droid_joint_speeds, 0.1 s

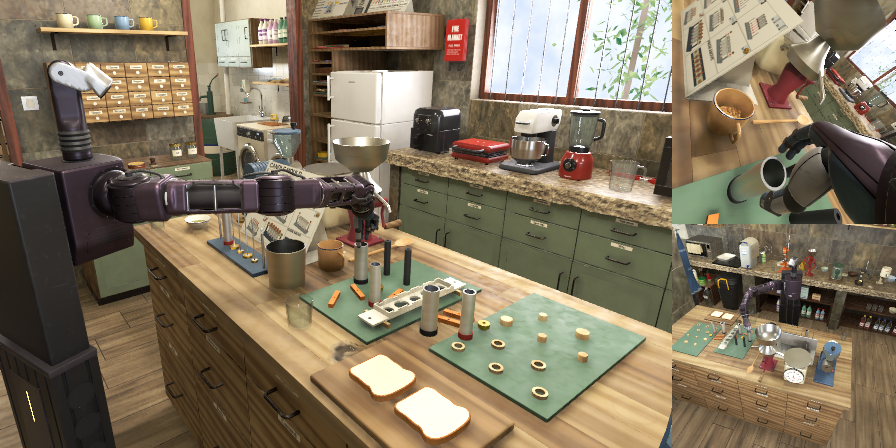R joints 95 62 -106 54 119 -49 -35, 581 -449 1044, -1 0 -100, 96 29 -1, 51, tips 13 8 104, 20 71 105, 5 71 105, -8 34 56, -18 33 50. Torso joints 743. Base. Camera -520 -1079 1537, 79 52 -33, 54 -84 -1

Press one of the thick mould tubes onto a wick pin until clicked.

[-0.22, -0.02, 0.07, -0.02, 0.05, 0.15, -0.08, 0.37, 0.000, 0.000, 0.000, 0.000, 0.000, 0.000, 0.000, 0.000, 0.000, 0.000, 0.000, 0.000, 0.000, 0.000, 0.000, 0.000, 0.000, 0.000, 0.00]
